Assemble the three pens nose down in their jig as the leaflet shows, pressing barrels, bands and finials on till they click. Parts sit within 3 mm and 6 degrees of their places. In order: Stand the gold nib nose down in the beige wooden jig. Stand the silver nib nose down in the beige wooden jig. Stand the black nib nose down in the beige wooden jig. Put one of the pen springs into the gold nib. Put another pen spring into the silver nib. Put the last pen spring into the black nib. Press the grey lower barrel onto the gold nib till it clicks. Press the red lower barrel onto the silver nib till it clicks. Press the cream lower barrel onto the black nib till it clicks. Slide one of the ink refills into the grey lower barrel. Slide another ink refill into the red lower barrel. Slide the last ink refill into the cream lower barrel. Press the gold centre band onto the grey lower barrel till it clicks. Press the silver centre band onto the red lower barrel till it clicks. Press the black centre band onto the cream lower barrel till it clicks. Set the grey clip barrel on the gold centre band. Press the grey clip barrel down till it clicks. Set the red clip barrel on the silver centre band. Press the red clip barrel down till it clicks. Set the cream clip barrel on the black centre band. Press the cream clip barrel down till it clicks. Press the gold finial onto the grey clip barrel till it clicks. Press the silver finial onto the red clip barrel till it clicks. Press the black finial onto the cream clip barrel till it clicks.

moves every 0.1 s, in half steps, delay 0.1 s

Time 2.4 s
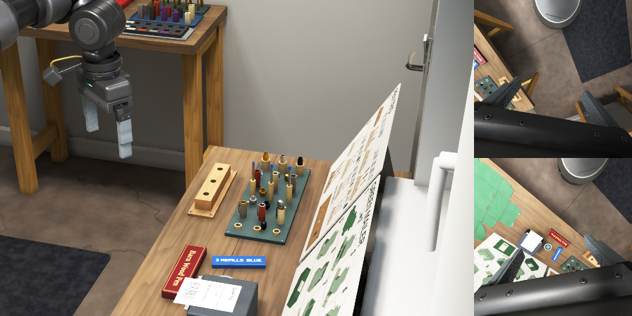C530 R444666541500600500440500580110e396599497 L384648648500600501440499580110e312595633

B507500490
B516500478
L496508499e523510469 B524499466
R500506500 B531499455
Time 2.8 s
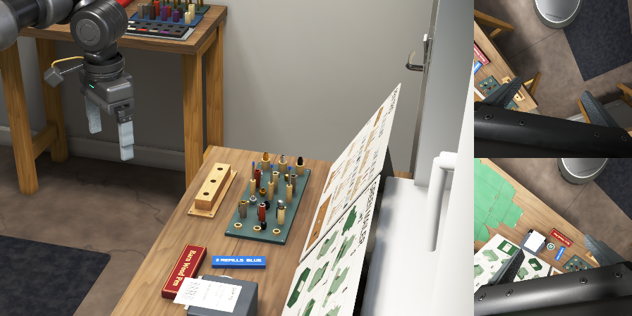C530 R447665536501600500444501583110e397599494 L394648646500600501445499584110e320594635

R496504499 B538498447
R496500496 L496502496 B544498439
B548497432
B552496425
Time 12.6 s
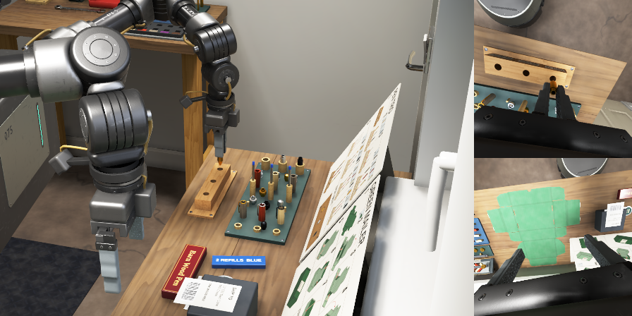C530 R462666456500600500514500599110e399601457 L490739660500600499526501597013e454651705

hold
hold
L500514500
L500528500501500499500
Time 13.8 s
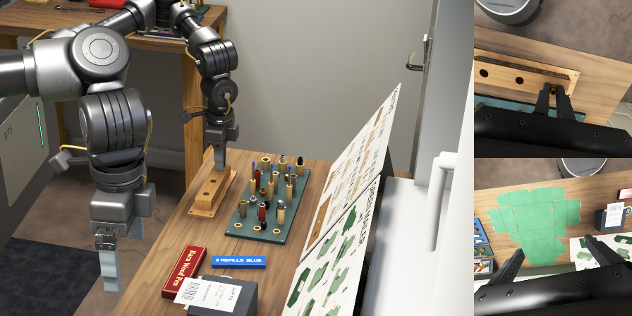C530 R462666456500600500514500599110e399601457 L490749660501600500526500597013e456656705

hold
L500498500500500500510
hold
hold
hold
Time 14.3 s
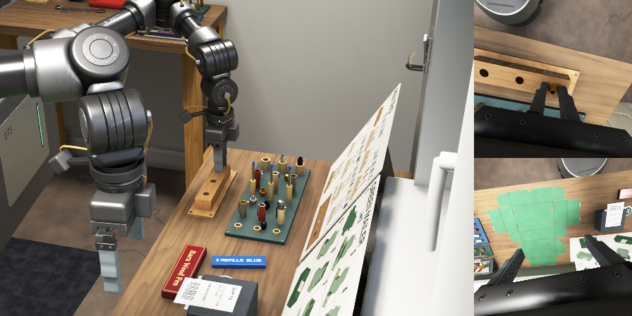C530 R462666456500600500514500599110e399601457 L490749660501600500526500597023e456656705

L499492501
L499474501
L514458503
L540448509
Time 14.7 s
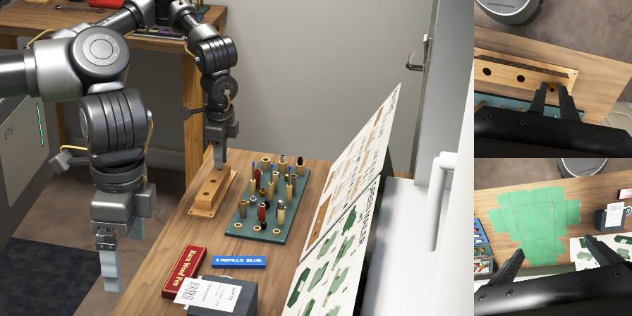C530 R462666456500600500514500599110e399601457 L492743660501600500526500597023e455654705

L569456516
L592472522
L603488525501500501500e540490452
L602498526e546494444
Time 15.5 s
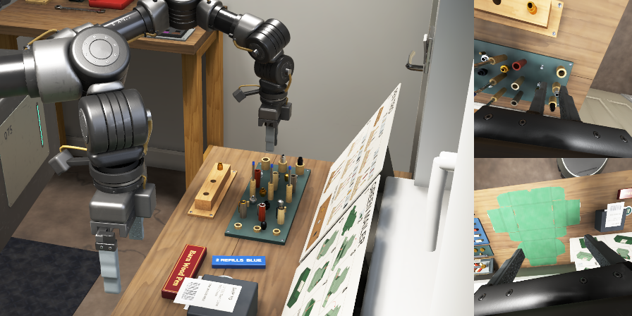C530 R462666456500600500514500599110e399601457 L526739668500600500526500597023e470652686

L532512510
hold
L504502501
L500500500500500500500
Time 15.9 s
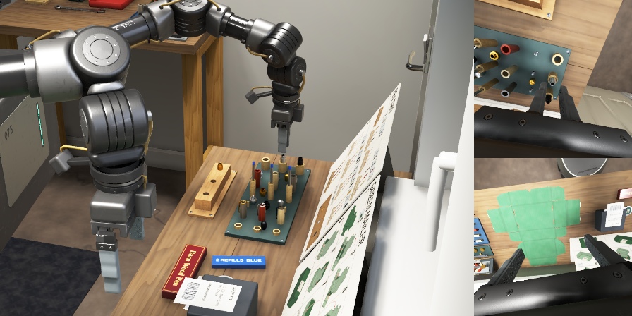C530 R462666456500600500514500599110e399601457 L530740669500600500526500597023e472653683

hold
hold
L500516500
L499532499
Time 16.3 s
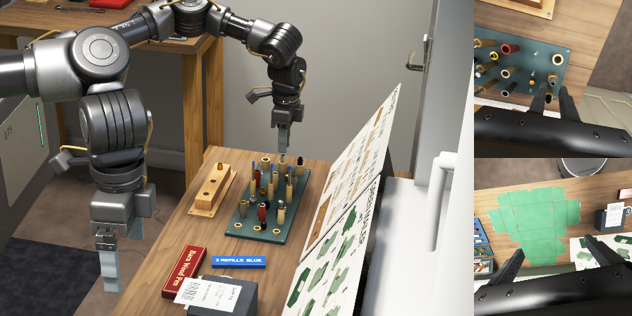C530 R462666456500600500514500599110e399601457 L530741669500600500526500597023e472654682

L500540500
L500536500
L500524500
hold
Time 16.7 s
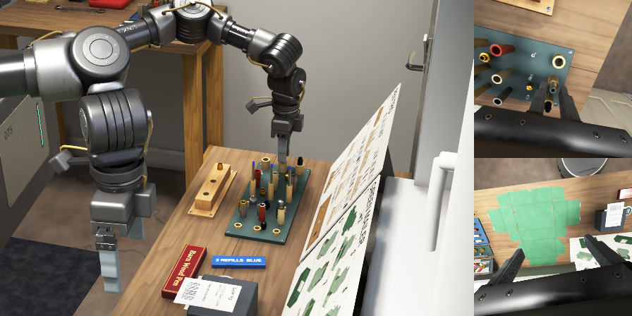C530 R462666456500600500514500599110e399601457 L530748669500600500526500597023e473658683

L500502500
L500500500500500500477
hold
hold
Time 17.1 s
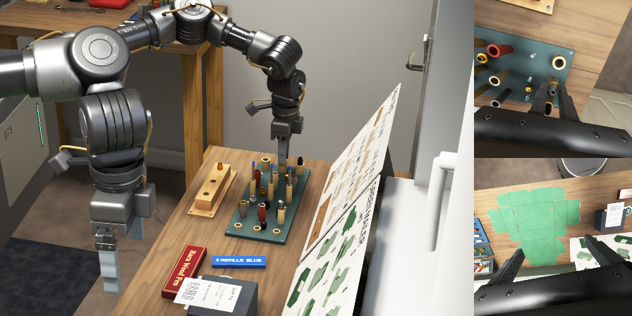C530 R462666456500600500514500599110e399601457 L530748669500600500526500597013e473658682

hold
L499496501
L499482501
L500464500
L496444499
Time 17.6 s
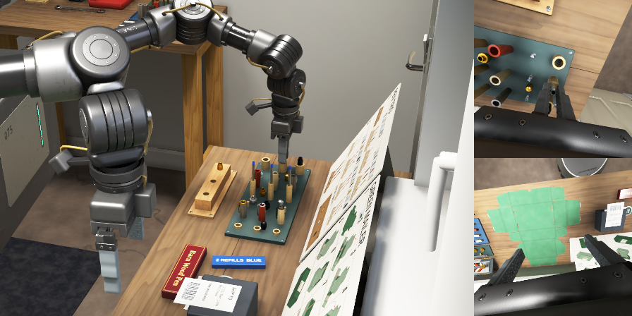C530 R462666456500600500514500599110e399601457 L530745669500600500526500597013e473657683

L489432494
L465432481e473450521
L441442466e464454535
L420464456e460468545
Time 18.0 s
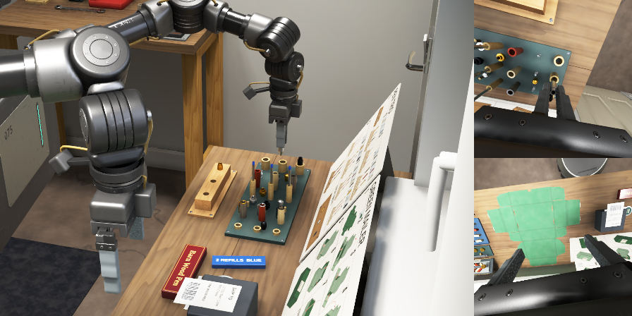C530 R462666456500600500514500599110e399601457 L524733666500600500526500597013e468648687

L408484450
L404498449
L407500449e473482527
L406502447e477478517
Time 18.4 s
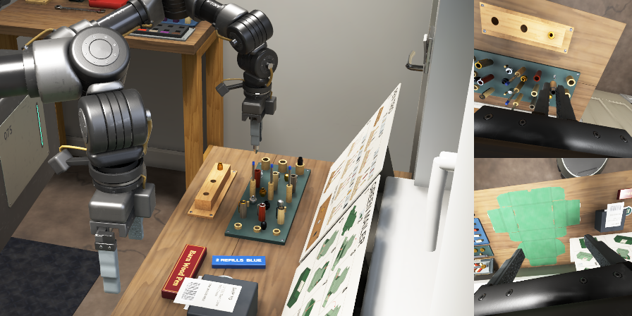C530 R462666456500600500514500599110e399601457 L508730657501600500526500597013e461645695

L406506447e483486514
L414520453e494504508
L431534461e506514500
L456542476e510520499
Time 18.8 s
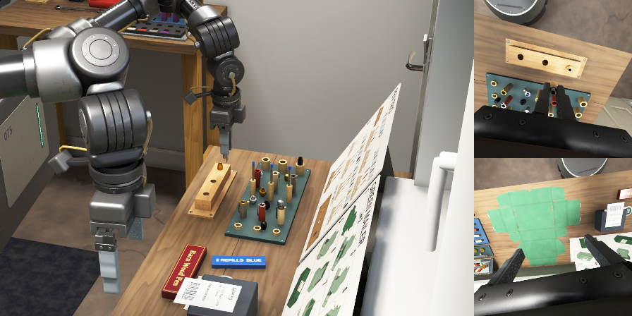C530 R462666456500600500514500599110e399601457 L490733647500600500526500597013e460644696

L480538489e510520499
L493526496
hold
hold
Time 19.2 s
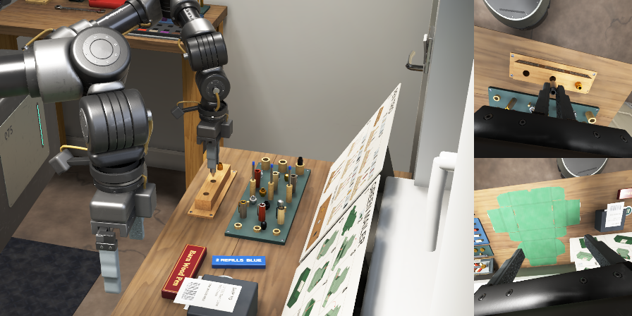C530 R462666456500600500514500599110e399601457 L486739645500600500526500597013e461647696

hold
hold
L500514500
L501528499
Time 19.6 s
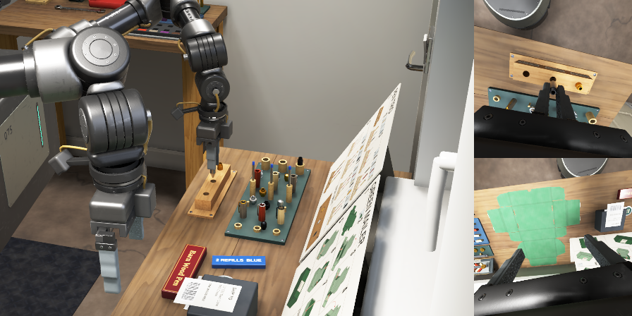C530 R462666456500600500514500599110e399601457 L486740645500600500526500597013e461647696

L501538499
L501538499
L499532501
L500522500
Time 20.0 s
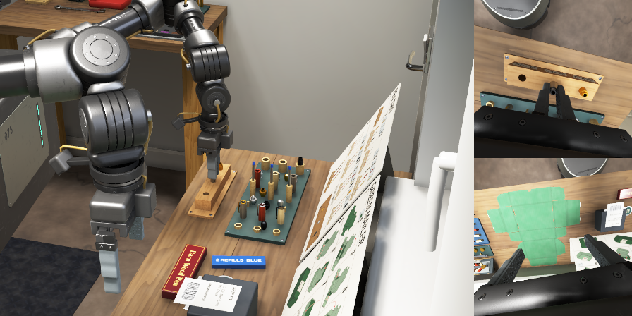C530 R462666456500600500514500599110e399601457 L486747645499600500526500597013e464652695

L500512500
hold
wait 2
L500500500500500500510
hold
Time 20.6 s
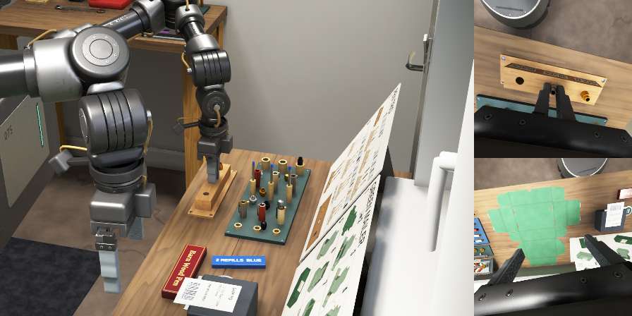C530 R462666456500600500514500599110e399601457 L486749645500600500526500597013e464653695

hold
hold
L500488500
L500468500
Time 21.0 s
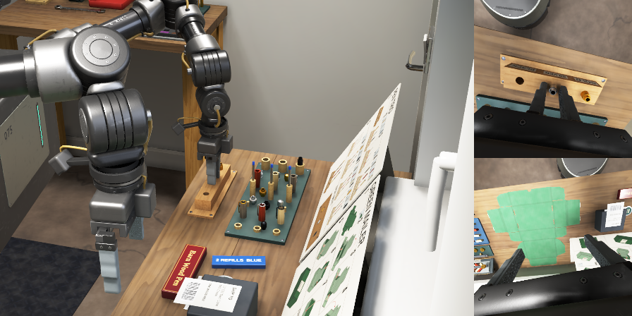C530 R462666456500600500514500599110e399601457 L486748645500600500526500597023e464653695

L518452507e489466500
L547448519
L579458532
L597476539
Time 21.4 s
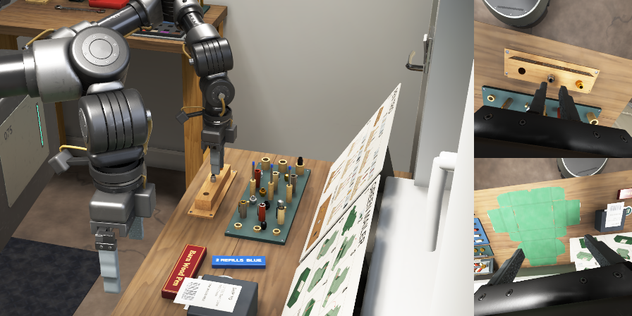C530 R462666456500600500514500599110e399601457 L492740647500600500526500597023e462647695

L607492543
L609500544
L609500544e534504452
L609500542e539504439
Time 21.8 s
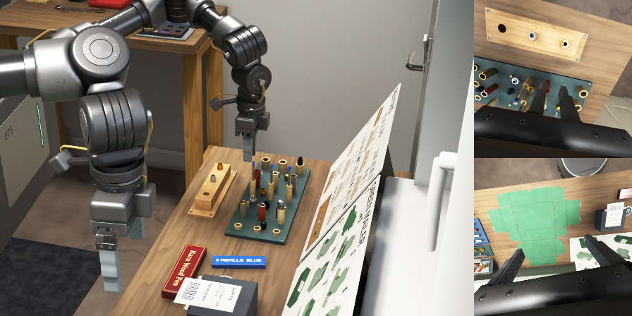C530 R462666456500600500514500599110e399601457 L514738656499600499526501597023e468648688

L606502542501500499503e543512430
L602508540e546526421
L586510533e543536424
L562514523e534542438
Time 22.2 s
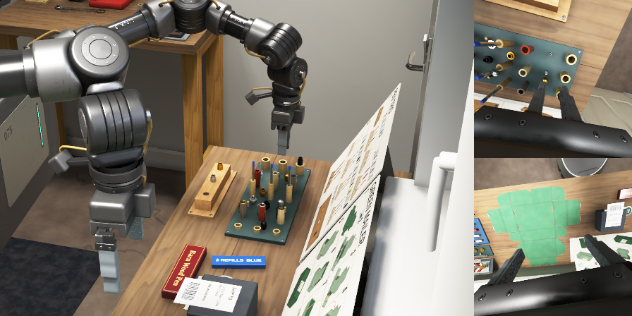C530 R462666456500600500514500599110e399601457 L534738664499600499526501597026e476653673

L537514514e521532459
Le510518482
L504502501501500499500
L500500500
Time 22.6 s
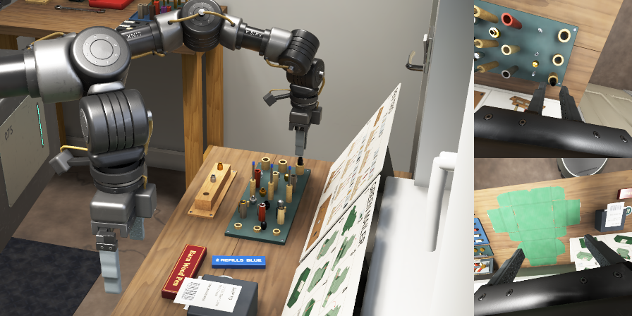C530 R462666456500600500514500599110e399601457 L541740666500600500526500597026e479657667

hold
hold
hold
L500516500
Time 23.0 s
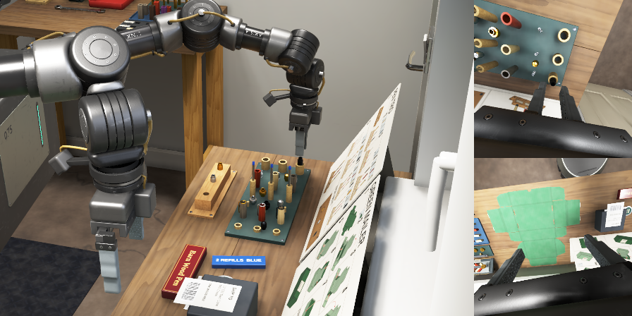C530 R462666456500600500514500599110e399601457 L541740666500600500526500597026e479657667

L500530500
L500538500
L500534500
L500524500
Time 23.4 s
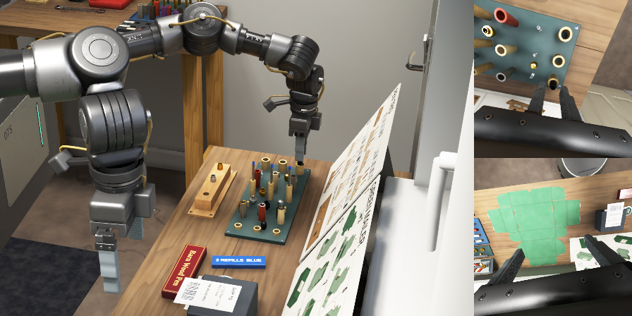C530 R462666456500600500514500599110e399601457 L541746666500600500526500597026e480661667

L500512500
hold
hold
L500500500500500500474
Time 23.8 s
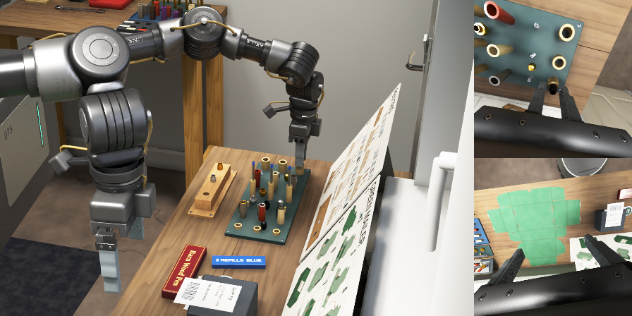C530 R462666456500600500514500599110e399601457 L541748666500600500526500597026e480662667

hold
hold
hold
hold
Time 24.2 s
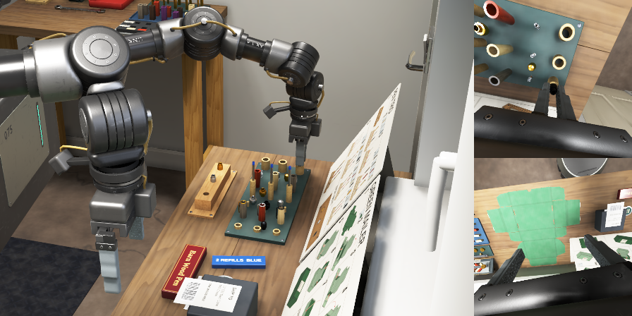C530 R462666456500600500514500599110e399601457 L541749666500600500526500597013e480662667

hold
L499496501
L499478501
L499456499
L494432497
L486420491
